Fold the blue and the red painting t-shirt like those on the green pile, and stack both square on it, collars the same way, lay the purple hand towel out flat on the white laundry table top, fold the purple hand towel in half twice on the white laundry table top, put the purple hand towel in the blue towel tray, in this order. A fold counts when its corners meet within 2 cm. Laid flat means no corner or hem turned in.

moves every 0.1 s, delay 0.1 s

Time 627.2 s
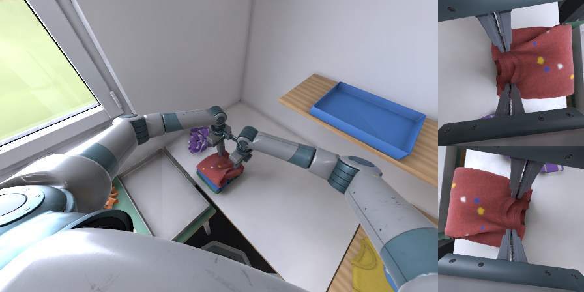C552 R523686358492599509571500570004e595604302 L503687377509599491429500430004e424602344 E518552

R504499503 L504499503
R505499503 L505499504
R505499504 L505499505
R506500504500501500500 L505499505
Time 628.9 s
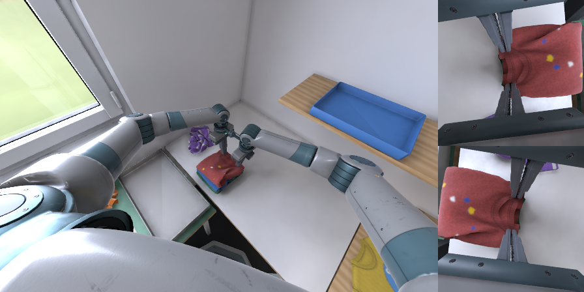C552 R526687361492599509572500570004e596603302 L507687381509599491429500430004e428602345 E518552

R498491500 L500491498
R497487501 L499487497
R496486500500499500500 L499485496500500501500
R495485499e498490507 L498484496
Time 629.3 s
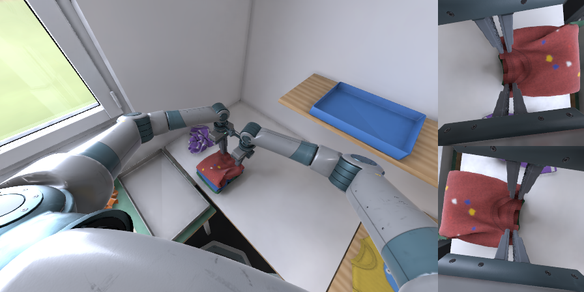C552 R525684362491599509572500570010e596602302 L506684381509599492429501430010e427601345 E518552

R494483497500499500504 L497482495500500501504
R493481494 L494480492
R491478491500500500505 L490478489500500500505
R486477485 L486477485
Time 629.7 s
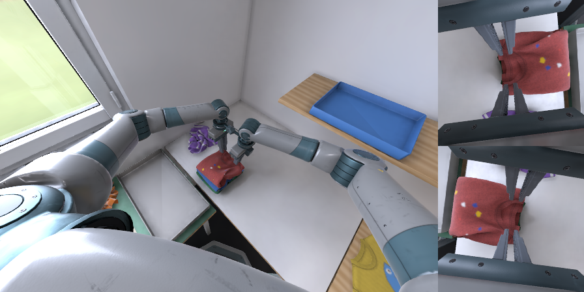C552 R523678361491599509571500570019e596599304 L505678379508599492429500430019e425599346 E518552

R482477481499500500505 L482477480500500500505
R478479477 L478480476
R475483474 L475484474
R473489472500500500500 L473490472499500500500e469494492
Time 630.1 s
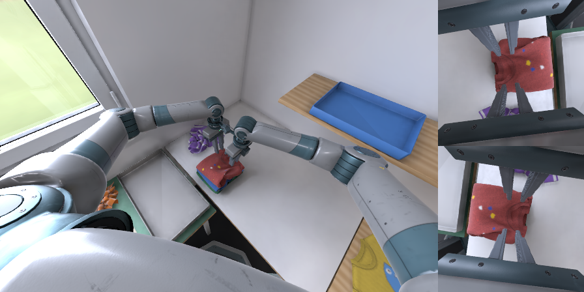C552 R517671355491599508571501570024e596597305 L499671373508599493429501430024e416596345 E518552

R472494470 L472495471e468495490
R472498470 L472498470
R472499471500500500503 L472499471499500500503
R476499475 L476499475
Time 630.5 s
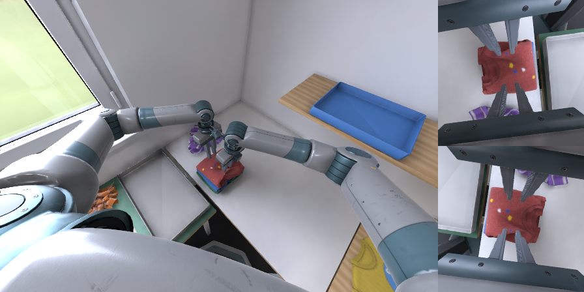C552 R507670346491599509571500570024e592599306 L489670364508599492429501430024e405594342 E518552

R481499479 L481499480
R486502485 L487502486
R492506490 L492506490
R495510493 L495510493
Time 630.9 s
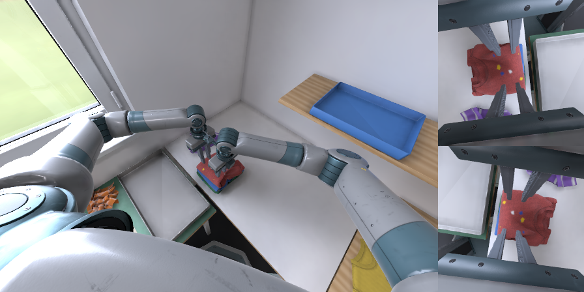C552 R501670340491599509571500570027e588601306 L483670358509599492429501430027e397594338 E518552

R497513495 L497513495
R498514496 L498514496
R499513497 L498513497
R499508498
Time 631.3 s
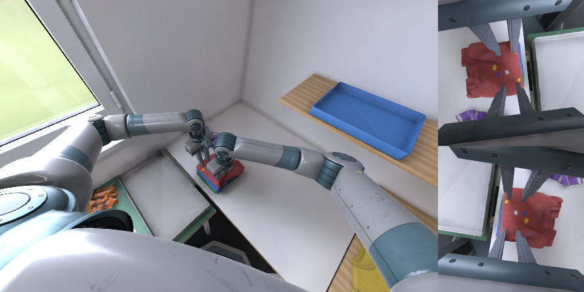C552 R500675338492599508571500570027e586604305 L482675356508599492429500430027e396596336 E518552

L500504498
R500501498500500501497
R501500498500500501509
hold
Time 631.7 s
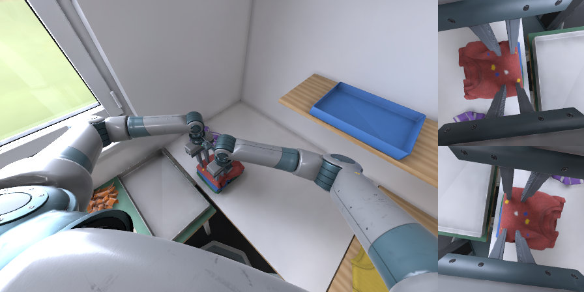C552 R500676338491599508571501570024e586605304 L482677356509599491429500430027e396597336 E518552

R501499499500500500500
hold
hold
R501500499 L501500500
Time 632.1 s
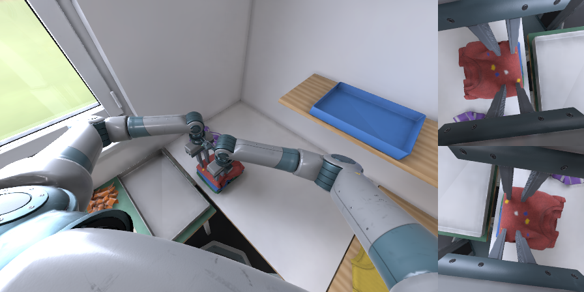C552 R500676338491599508571501570026e586605304 L482677356509599492429500430027e396597336 E518552

R501502499 L501501500
R502504499 L501503501
R502505499 L501504501
R503506500 L502506502
R504507501501500499500 L503506503
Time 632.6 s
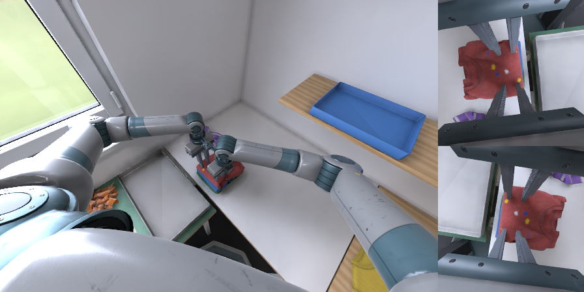C552 R500678338491599508571501570026e586606304 L482678357509599491429500430027e396597336 E518552

R505506503 L504505504500500500497
R506504504 L506504505
R507503505e503497501 L507503505
R508502505 L508502505
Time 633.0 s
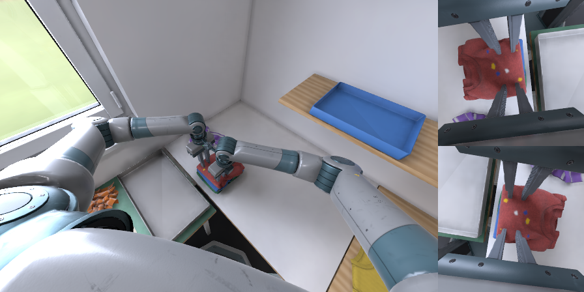C552 R501680339492599509571500570026e586606304 L483680358509599491429500430024e398598336 E518552

R508501505 L507501505
R507500504 L506500505
R505500504 L505499504
R504499503 L504499503501500500503
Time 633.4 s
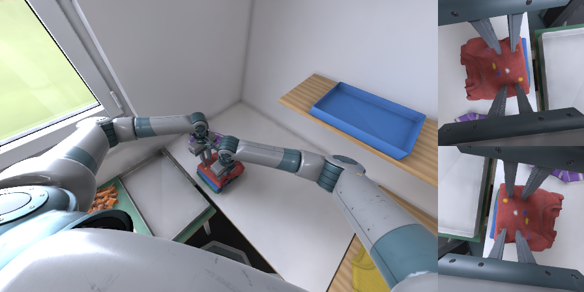C552 R503681341492599509571500570026e588605304 L485681360509599491429500430024e401599337 E518552

R503499501 L503499501
hold
L501499499500500500497
hold
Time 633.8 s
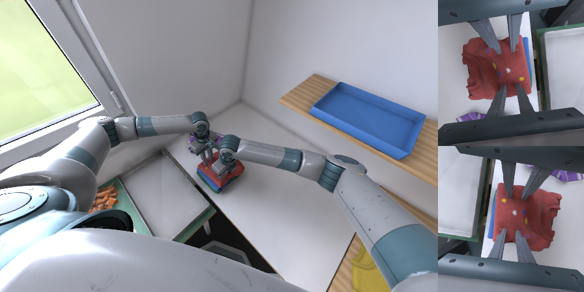C552 R504681342492599509571500570026e588605304 L486681361509599492429500430027e402599338 E518552

hold
hold
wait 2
L501499499500500500503
R501499499500500500494 L501498499500500500496
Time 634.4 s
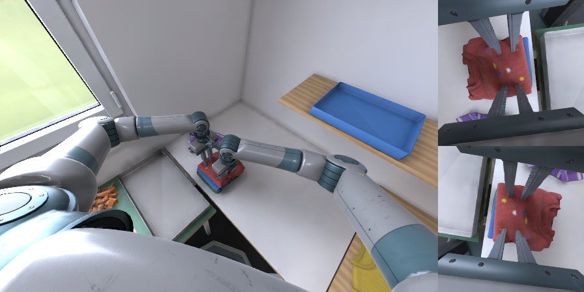C552 R505681342492599509571500570026e588605304 L486681361509599491429500430024e402599338 E518552

R501497499 L501496499
R501493499 L501493499
R501490500 L501490499
R502488500 L501488500
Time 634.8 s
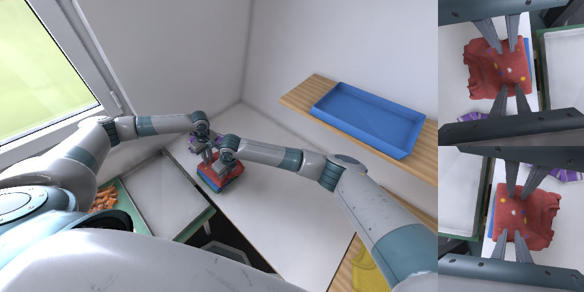C552 R505680342492599509571500570020e588605304 L486680361509599491429500430020e402599338 E518552

R504487501 L502487501
R505488501500500501497 L503487502500500501497
R508490502 L505490504
R510494503500500501492 L507493506500500500494
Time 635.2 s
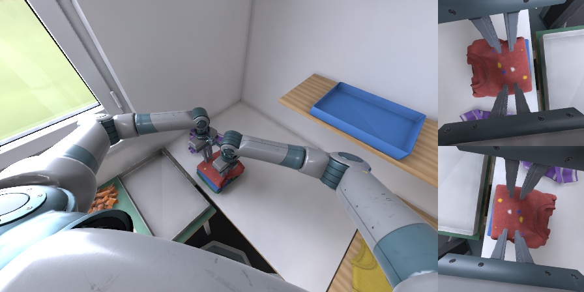C552 R506676343491599509571500570017e590603304 L487676362508599491429500430017e402597339 E518552

R516497504 L509496511
R521499506500501500496 L511498516500500500497
R524499507 L513499519
R524500507 L515500519
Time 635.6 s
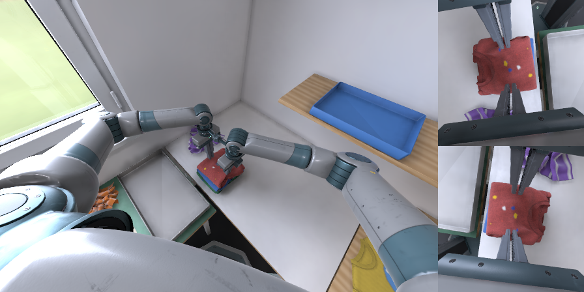C552 R511675345491599509572500570006e593602304 L489675366508599491429500430006e405597340 E518552

R523504507 L514504516
R519509506 L512509514
R515514504 L509514510
R511517503 L507516507501500500504
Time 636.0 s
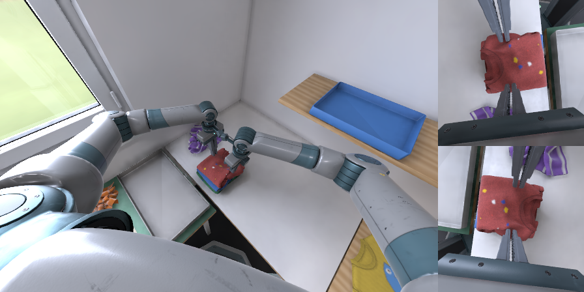C552 R518677347491599509572500570006e598601302 L493677372508599491429499430006e411597343 E518552

R508517502 L505516504501500500504
R505514501 L504514502
R503512500 L503512501500500500497
R502510500 L502510500
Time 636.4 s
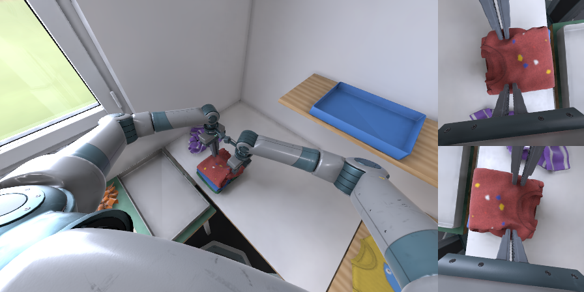C552 R520683348491599509572500570006e599604300 L495682374508599491429500430008e414600342 E518552

R501508500 L501508500
R500507499500500500497e497500501 L500506499
R500504499 L500504499501500500500
R500502499500500500507
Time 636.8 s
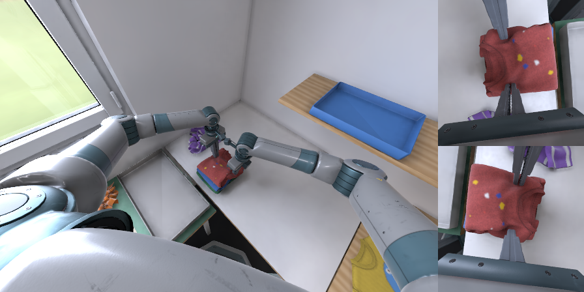C552 R520686349491599508572500570000e598605299 L495685374508599491429499430004e416601342 E518552

hold
L501499499
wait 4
R501499499 L501499500
R502499500 L502500500
R503500501 L503500501
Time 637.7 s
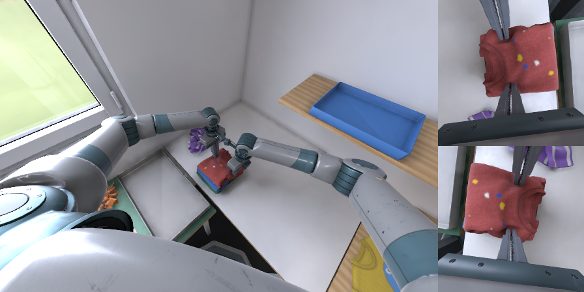C552 R520686349491599508572500570004e598605300 L495686374508599491429500430004e416602342 E518552

R504500503 L503501502
R505501504500499500500 L504501503
R505501505 L505502504
R506501506 L506501505
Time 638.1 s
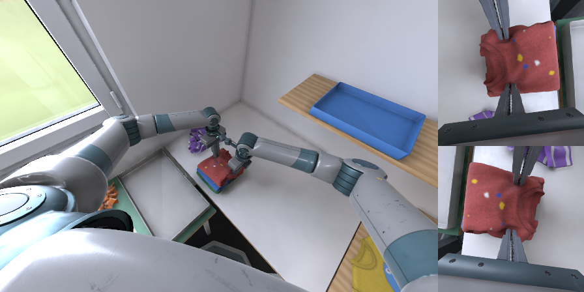C552 R521687350491599508572501570004e598604300 L496686375508599491429500430004e417602342 E518552

R506500506501500500500 L507501505
R506500506 L507500505
R505500506 L507500505
R505499505 L506499504
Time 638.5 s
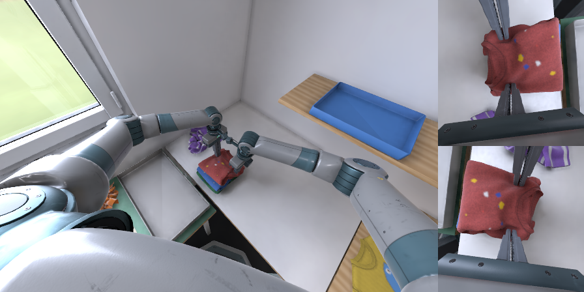C552 R523687352491599509571500570004e599604300 L498687377508599491429500430004e420602343 E518552

R504499505 L505500504
R504499503 L504500503
R503499502
L502499500
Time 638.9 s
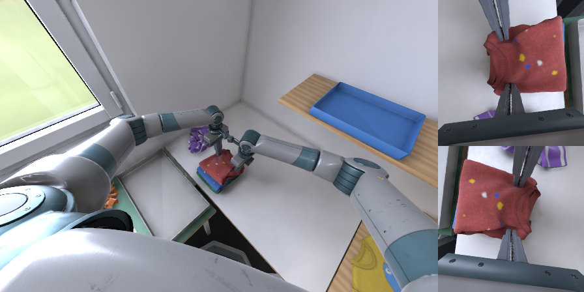C552 R524687354491599509571500570004e599604300 L500687379508599491429500430004e422602344 E518552

R501499500
hold
hold
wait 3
R500499499500500500504 L501498499
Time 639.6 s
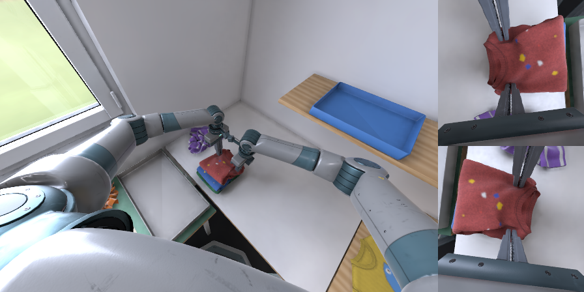C552 R525687354491599509571500570004e599604300 L500687379508599491429500430004e422602344 E518552

R500496499 L501496499500500499504
R500492499 L501492499
R500486499 L500487499
R500482499500500500503 L500482499
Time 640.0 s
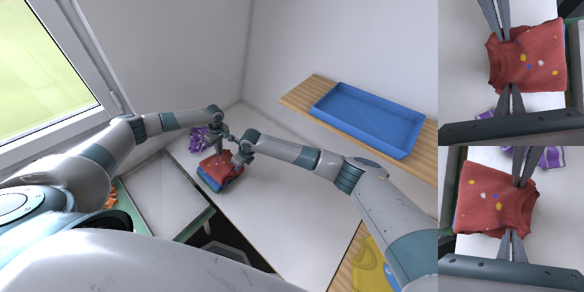C552 R525686354491599509571500570006e599603300 L500686379509599491429500430007e422602344 E518552

R500477499 L500476500e498487507
R501473498500500500504 L500472500500500500506
R503469497 L500468501
R505466497500500500504 L499466502500500500504
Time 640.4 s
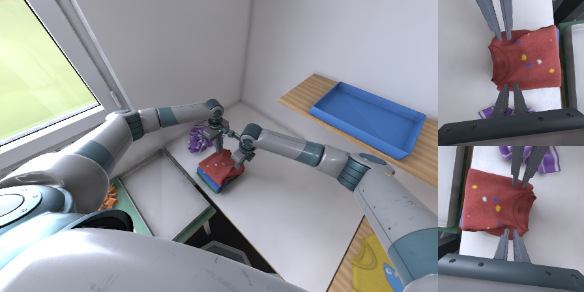C552 R524678354491599509571500570012e600600301 L500678379509599491429500430013e420598345 E518552

R507466496 L498466505
R508468495 L498468505
R509473495e510483503 L498472506
R508478494500500500504 L498477505500500500503
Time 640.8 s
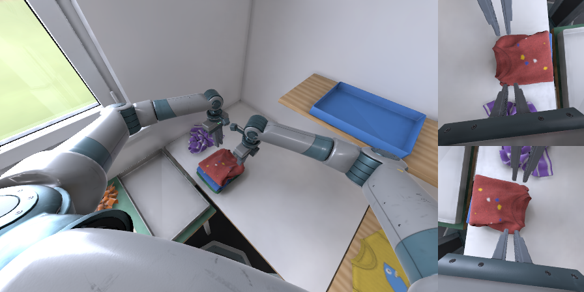C552 R527667353491599509571500570016e604595302 L499667382509599492429501430017e418593347 E518552

R508482495 L498482504
R506486495 L499486503
L499491502
hold
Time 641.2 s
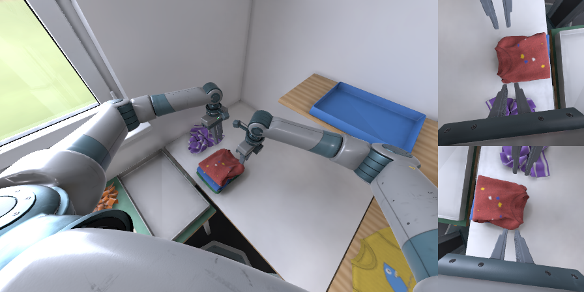C552 R529662352491599509571500570020e607591302 L499662383509599492429501430020e417590348 E518552

R501498499
hold
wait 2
R498499498500500500492 L499499496500500500492
R495500497 L498499493
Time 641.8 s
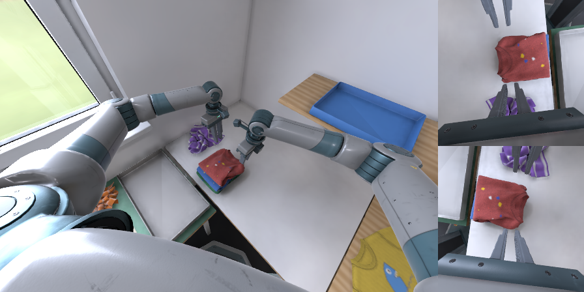C552 R529661352491599509571500570020e608590302 L499661384509599492429501430020e417589348 E518552

R492500496 L496500491
R491500496 L496500490
R489500495 L495500488
R488500495 L495500487
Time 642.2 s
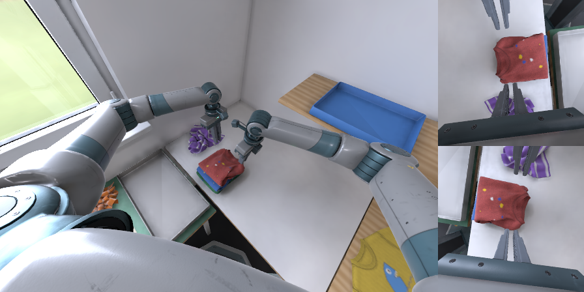C552 R527661351491599509571500570012e606591303 L497661382509599492429501430012e416590348 E518552

R486501494 L493501485500500501500
R484502493 L492502484
R482503492 L491503482
R480504491 L490503481
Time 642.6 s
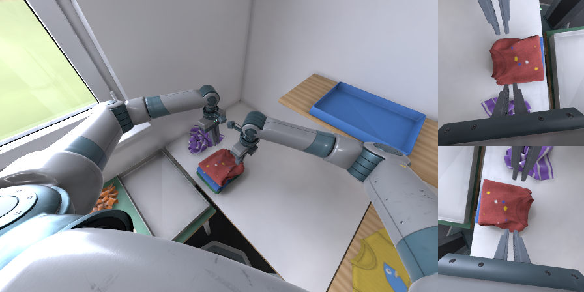C552 R522662350491599509571500570012e603592304 L495662377509599492429500430012e412590346 E518552

R479505490 L489504479
R478506488 L488505477
R477507487499500500500 L487507475
R476507486 L486508475
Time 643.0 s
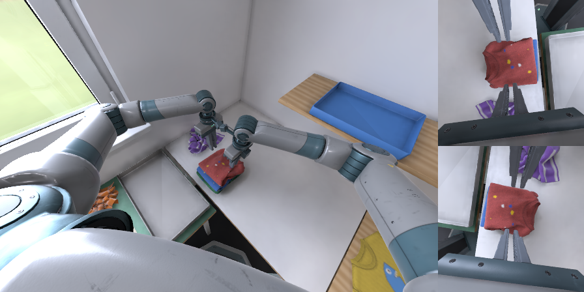C552 R515664347491599509571500570012e598594305 L492664371509599492429500430012e407591344 E518552

R475509485 L485510473
R474511483 L485511473
R476514483 L486513474
R479515484 L487515477
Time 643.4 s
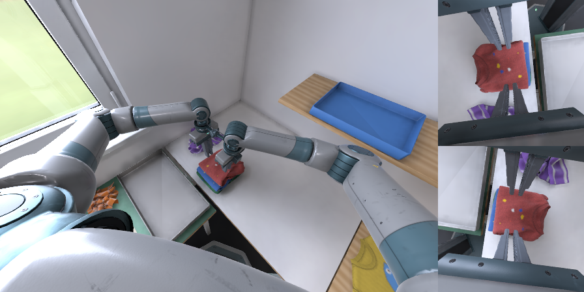C552 R507667343492599508571500570012e592598306 L487667363509599492429500430012e401593340 E518552

R484517487 L489517482
R489519489 L491519487
R494520492 L494520492
R496522493 L496521494
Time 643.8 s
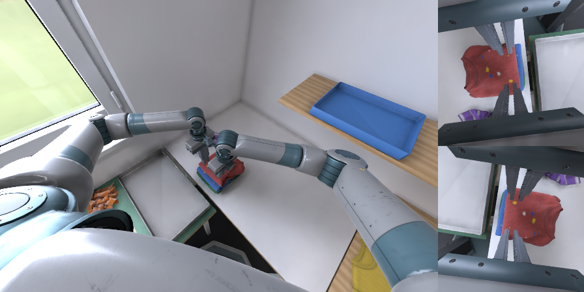C552 R501673338492599508571500570012e587602306 L483673356509599492429500430012e397596337 E518552

R498521494e496509496 L498521496
R499519496 L498519496
R500516497 L498517497
R500514496 L499514498e503503500
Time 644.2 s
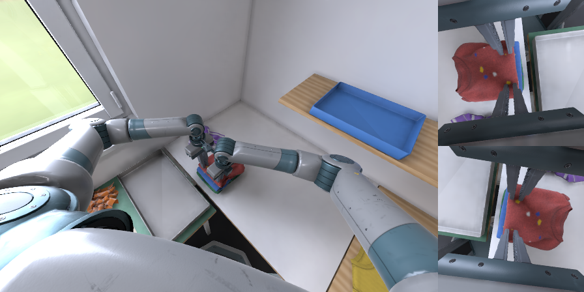C552 R500680337492599508571500570012e586606304 L481680355509599491429500430012e396599335 E518552

R501512497 L500511498
R501511498 L500510498
R501509498 L500509499
R501508498 L500508499
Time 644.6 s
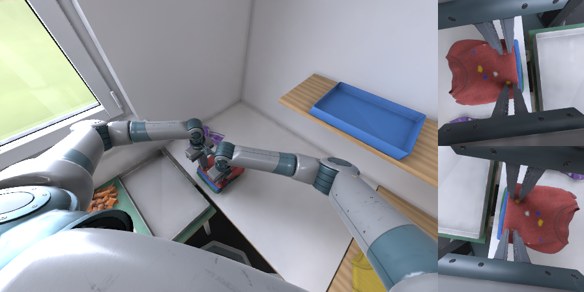C552 R500685336492599508571501570012e585608303 L481685355509599491429500430012e396600334 E518552

R501505498 L500505499
hold
hold
hold
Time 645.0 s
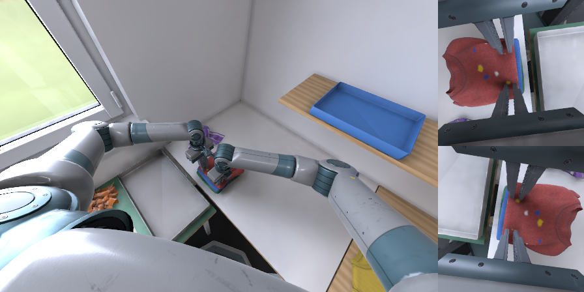C552 R500687336491599508571500570012e585609302 L481687355509599492429500430011e397601334 E518552

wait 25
R501495499500500500503 L500497499500500501503
R501490499500500500503 L500493499
R501485499 L501488499
R501483499501501500497 L501486499
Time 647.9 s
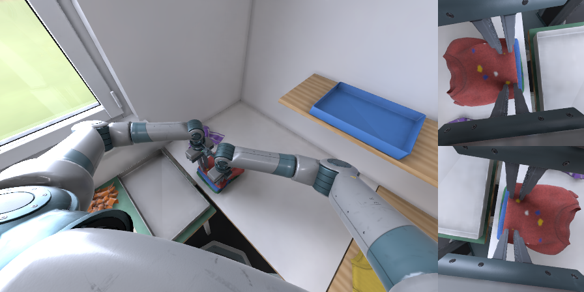C552 R500685336491599508571500570015e585608303 L481685355508599491429500430014e397600334 E518552

R501480499 L501484499
R501478498 L501482499500500500497
R501476498 L501480499
R501475498500500500506 L501478500
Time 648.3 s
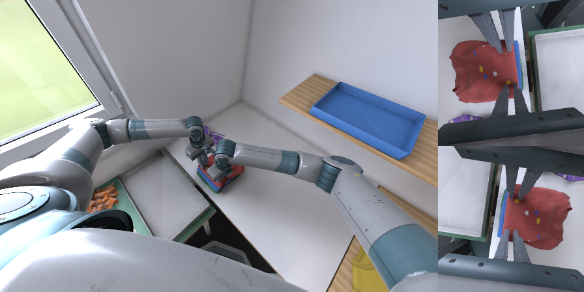C552 R500679336492599509572500570012e586606304 L481680355508599491429500430011e396598335 E518552

R504474496500502500500 L501478501500500500503
R508474493500504500503 L502477503501499500506
R515473487500506500500e517488501 L504475508503498501500
R522472481499507500505 L506473514504497501503
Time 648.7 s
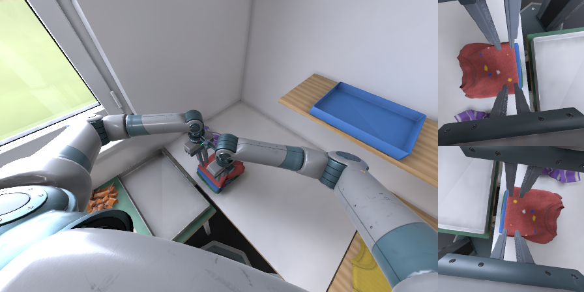C552 R502670335492599509574500568021e588603305 L481673356508599492429500429017e395595336 E518552

R529471475499507501500 L509472522506496501500
R535472470499508501504 L512472528506496501500
R538474467499508501500 L513476533507496502500
R539476466499508500500 L514480537507496502504
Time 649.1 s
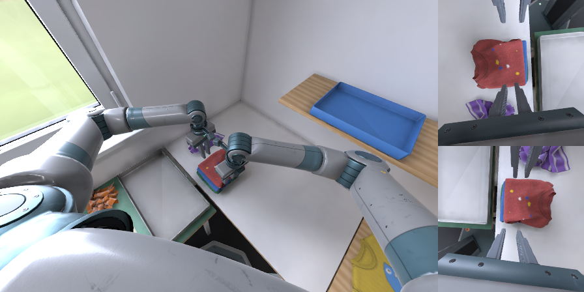C552 R511661327491599510579501561030e598599303 L484664364507600499432504427020e398592339 E518552

R538478467500508500500 L514487538507495501500
R537480468502508499504 L514492537507494499500
R536481469503508499500 L513496535507494498500
R535482470503508499500 L513498535507494498500
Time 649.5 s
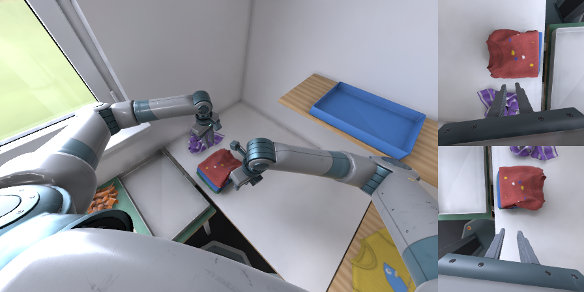C552 R523654316492599512585500553034e610598297 L488660376507600506437509423024e403590343 E518552

R534484471503508499500 L512499534506494498500
R533486472503508499503 L513500532506494498500
R531488473503507499500 L512500530506494498500
R529489475502506499500 L510500528506495498503
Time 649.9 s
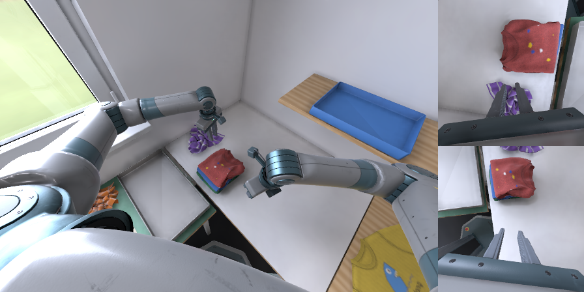C552 R535648307494598517589498545037e620597291 L492660388508599513442515420024e408590345 E518552

R525491478502505499500e523494483 L510500526505495498500
R518494484501504499500e517494488 L508500523504496499500
R510497491 L506500516503497499500
hold
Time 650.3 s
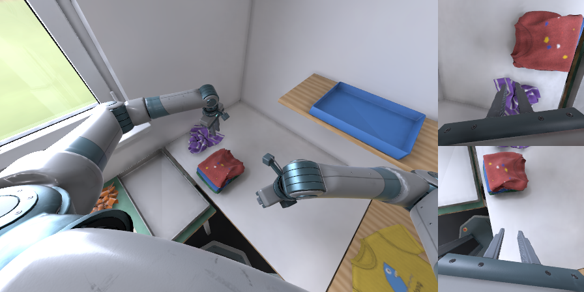C552 R543646301496598519592496540037e628595285 L495661397509598519447520418025e412591347 E518552

hold
hold
hold
hold
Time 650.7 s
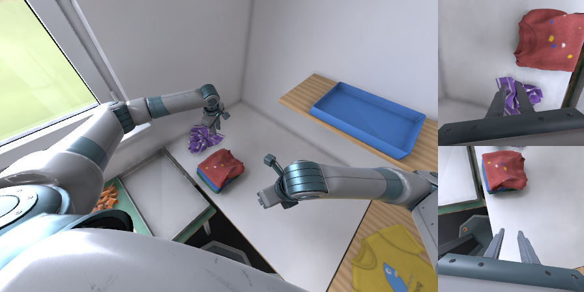C552 R543646300496598519592496539037e628595284 L496661398509598520448522417027e414591347 E518552

hold
L500499501500502501500
L500500502501504502500
L501500504501506502500
L501500505501507502500
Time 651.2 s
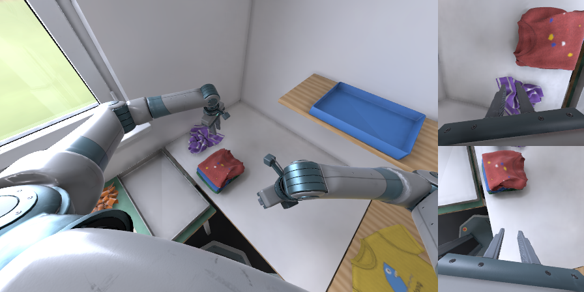C552 R543646301496598519592496539037e628595285 L496661399509598520445521419027e414591347 E518552

L501501506501508502500
L502501507501509503500
L502503508501511503500
L502503509501513504500
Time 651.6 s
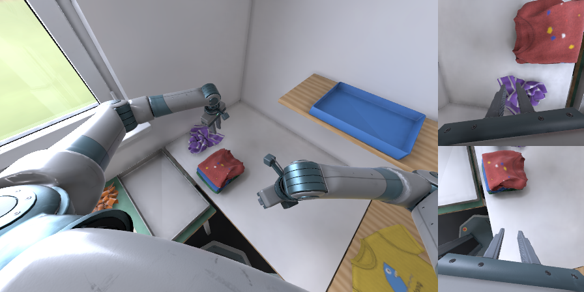C552 R543646301496598519592496539037e628595285 L496662402508598520437520425027e416590348 E518552

L502505510502514504500
L502506511502515504500
L502508513502517505500
L502510514502519506500
